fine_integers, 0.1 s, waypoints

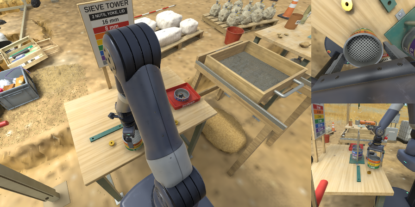R 399 2 81, -1 0 -100, 85 -53 0, 110. Base. Camera 7 112 779, 55 -35 -76, -54 -84 0
39926,235,8099,-27472,-15232,137,11000,0,0,0

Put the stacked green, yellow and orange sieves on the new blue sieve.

39928,185,5134,-27420,-15193,111,11000,49,13,-1
